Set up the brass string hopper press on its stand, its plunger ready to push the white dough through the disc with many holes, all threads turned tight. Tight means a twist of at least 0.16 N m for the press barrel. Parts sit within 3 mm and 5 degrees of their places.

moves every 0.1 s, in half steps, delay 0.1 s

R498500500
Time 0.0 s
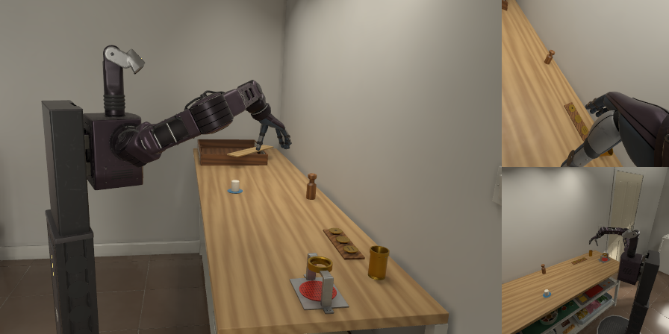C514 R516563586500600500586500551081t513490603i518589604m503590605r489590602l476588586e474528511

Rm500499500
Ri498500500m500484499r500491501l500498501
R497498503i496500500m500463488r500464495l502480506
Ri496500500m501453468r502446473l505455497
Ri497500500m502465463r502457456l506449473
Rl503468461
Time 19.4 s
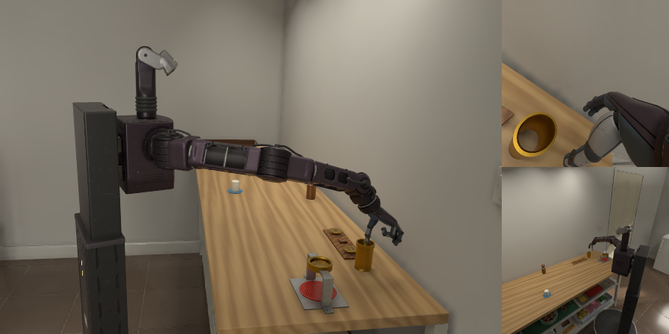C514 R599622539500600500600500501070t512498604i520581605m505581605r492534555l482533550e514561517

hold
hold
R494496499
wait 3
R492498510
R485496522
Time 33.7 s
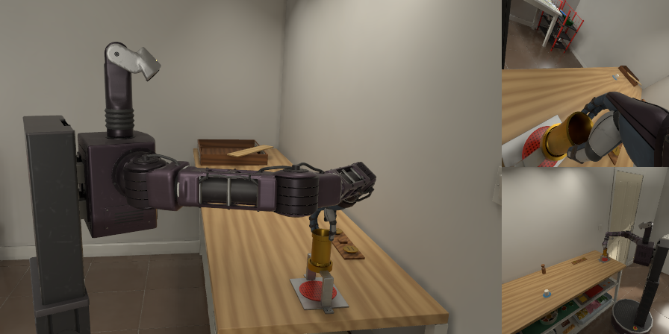C514 R550606512500600500452500588050t512507605i520570605m505569605r491535547l482535542e520556444

R498498499500594500500e477470438
R496498501500598500500
R496498501500594500500
R496498501502592500500
R496498501500588498500e494482493
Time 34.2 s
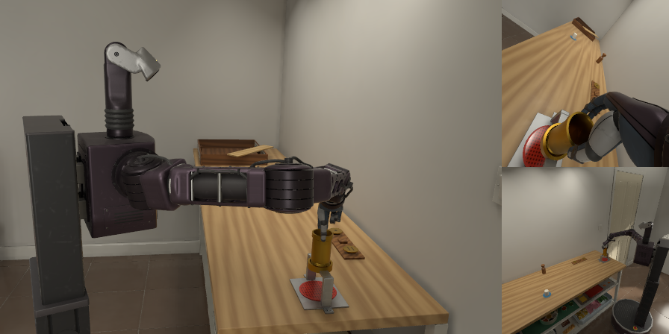C514 R550606512500600499524501597050t511507605i520570605m505570605r491535547l482535542e515550432

R496498501500590498500e500500502
R496498501500598498500t505519498i498489499m500491499r500501499
R496496501500604498500
R497496503500608498500e521482567
R497498503498610499500e518456590
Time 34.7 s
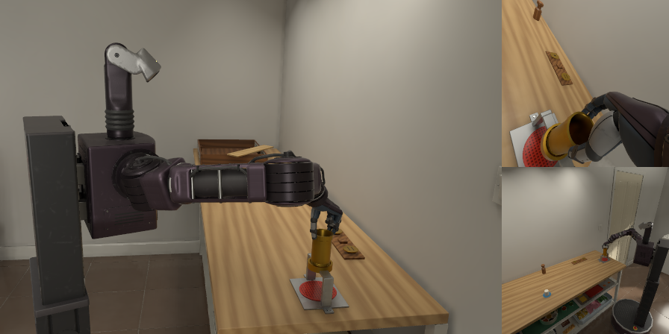C514 R550606512499600500590500543050t512507605i520570605m505570605r491536547l482535542e517547438

R495498503498612499500e509428611
R497496503498610499500e496416627
R497496503498610499500e483420634
R497496503498602499500e475436626
R497496503498566499500e480464579
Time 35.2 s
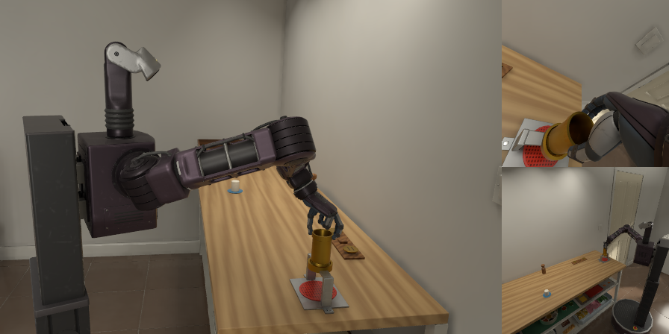C514 R549606512499600500592501461050t512508605i519570605m505570605r491536547l482535542e517532461

hold
hold
hold
Rt503518498
R496498501500498500500t502509500i500495500m500496500e497492503
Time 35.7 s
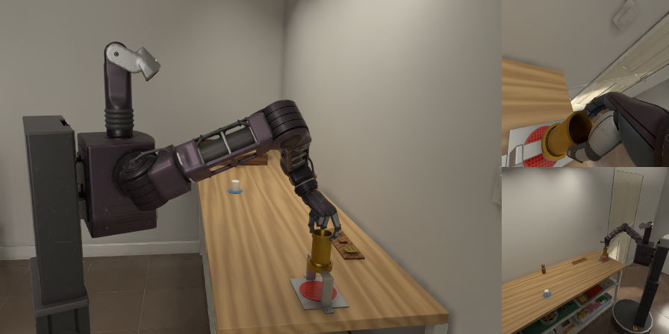C514 R549606512500600500577500437050t513508605i519571605m505570606r491536547l482535542e515528471

R496500499500492500500t500499500i500501500m500501500e494488499
R496500499500472500500t500498500i500502500m500502500e494486485
R498500500500450500500t499496500i500504500m500504500
R498498499500422500500t499495500i500505500m500506500r500499502l500499502e506502431
R498500499500402500500r500499503e515534391
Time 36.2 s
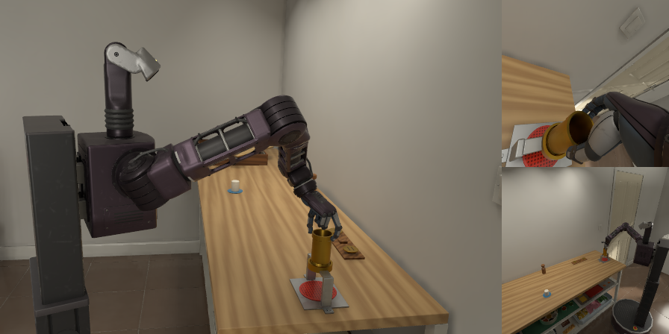C514 R549606512500600500590500456057t513504605i520574605m505574606r491536547l482535542e514525465

R496498501500392500500t500498500i500501500m501502500r500498506l501498505e519570366
R498500500500392500500r500500504l500499503e512594363
R500498498500390500500r500500502
R500498498500392500500r500500502l500500501e488560410
R498496500502398500500
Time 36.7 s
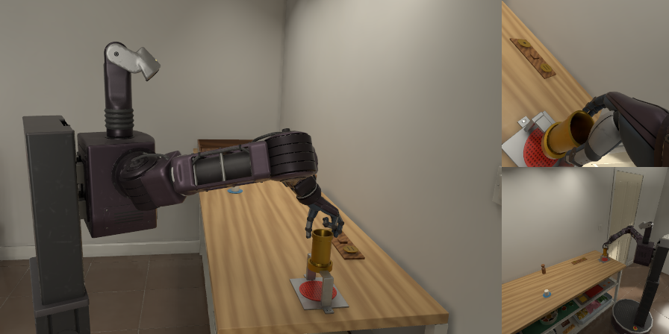C514 R549606512499600499593501536063t512501605i520577605m505577606r492535552l482533547e516539440

R498500500500408500500l501500501
R500500500500412502500r500500502l500500501
R500500502500414502500l500500501
R500498502502414500500l500500501
R498500500502408500500l500500501e516536523
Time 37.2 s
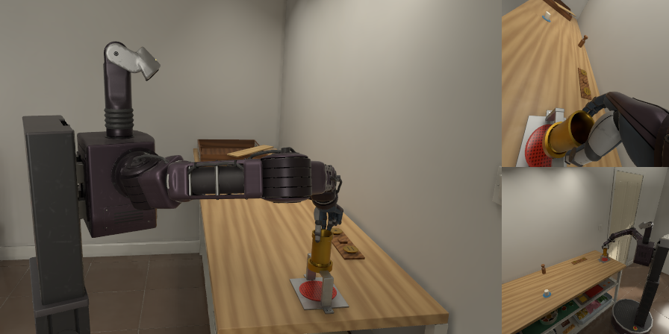C514 R549606511499600499538501592063t512501605i520577605m506577606r492534555l482533548e514546431

R496500501500396500500
R497498503500390500500
R497498503500392500500l501500501
R497498503502428501500
R496498501502466500500
